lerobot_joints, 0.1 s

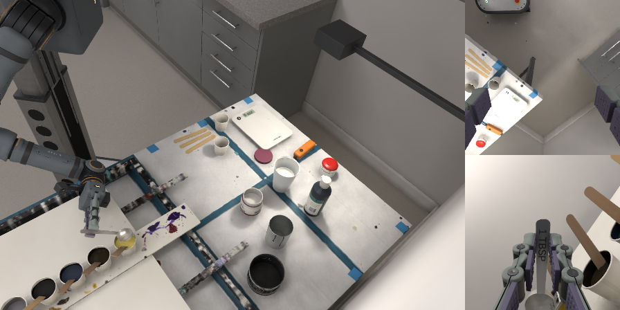R joints -40 36 102 -78 -86 1, 286 -572 219, 37 -90 24, -40 -39 -83, 13. L joints 25 141 125 145 -87 21, 307 302 548, 0 0 -100, 0 100 0, 106. Torso joints 789. Camera 616 -980 1074, 0 64 -77, 99 10 9
{"right_j1.pos": -40.5, "right_j2.pos": 35.9, "right_j3.pos": 102.5, "right_j4.pos": -78.2, "right_j5.pos": -85.6, "right_j6.pos": 1.1, "right_grip.pos": 13, "left_j1.pos": 25.0, "left_j2.pos": 141.0, "left_j3.pos": 125.1, "left_j4.pos": 145.1, "left_j5.pos": -86.6, "left_j6.pos": 21.3, "left_grip.pos": 100, "t1.pos": 789.3}

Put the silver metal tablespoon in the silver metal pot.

{"right_j1.pos": -40.8, "right_j2.pos": 36.1, "right_j3.pos": 102.1, "right_j4.pos": -79.2, "right_j5.pos": -85.4, "right_j6.pos": 1.4, "right_grip.pos": 0, "left_j1.pos": 25.0, "left_j2.pos": 140.9, "left_j3.pos": 125.1, "left_j4.pos": 145.1, "left_j5.pos": -86.6, "left_j6.pos": 21.3, "left_grip.pos": 100, "t1.pos": 789.3}
